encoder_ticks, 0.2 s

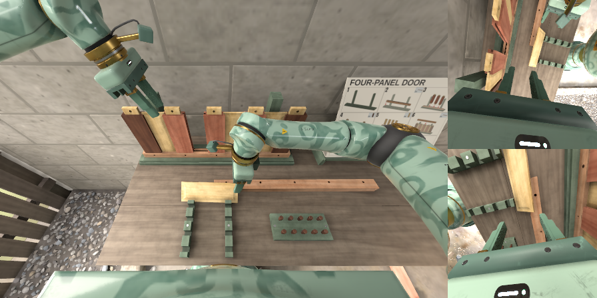R joints 78 25 -86 114 -141 107 -35, 377 -42 157, -1 8 -100, 100 0 -1, 70. L joints 108 50 -85 103 -100 101 -67, 474 177 361, 1 -35 -94, -100 0 -1, 32. Torso joints 334. Base. Head 0 51. Camera 143 0 603, 62 0 -78, 0 -100 0
2936,2330,1064,3350,441,3267,1647,70,3274,2613,1078,3217,906,3201,1291,32,334,0,0,2048,2047,2634

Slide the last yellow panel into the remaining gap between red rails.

2934,2209,1032,3246,418,3268,1671,70,3207,2691,1155,3329,982,3106,1363,32,334,0,0,2048,2045,2632
